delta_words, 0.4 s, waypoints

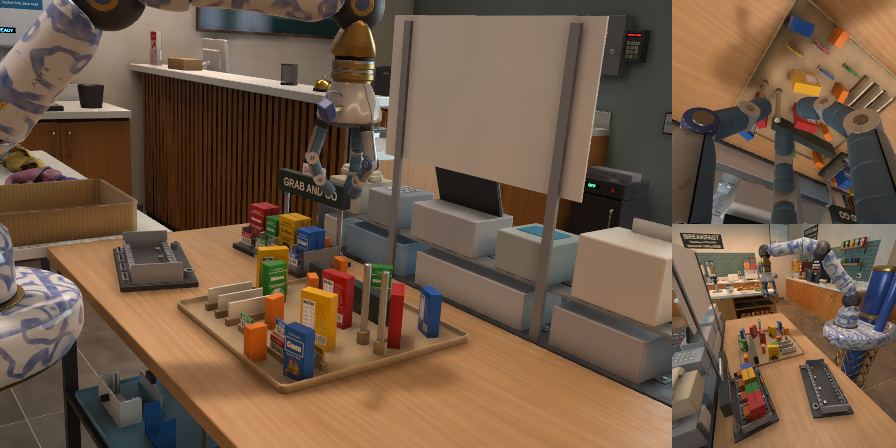R 23 201 986, -1 100 0, -63 -1 78, 26, tips 0 -21 147, 18 11 147, -18 11 147. Base. Camera 491, 1 25 97, 100 -5 0

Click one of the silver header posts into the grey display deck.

R right 61 down 71 away 55 ccw 1 close 1t500500500i500500500m500500500 B500500500
